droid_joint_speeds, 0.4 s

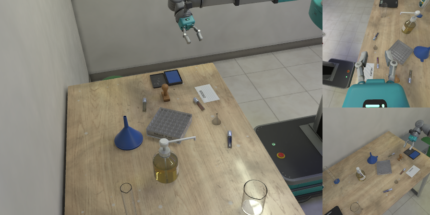R joints 2 146 122 59 -101 83, 767 134 306, -16 84 -51, 98 19 0, 40. Torso joints 786. Camera 1092 1304 958, -11 -77 -63, -98 20 -6

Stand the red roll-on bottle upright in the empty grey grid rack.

[0.00, 0.001, 0.001, 0.00, 0.00, 0.00, 0.43, -0.101]
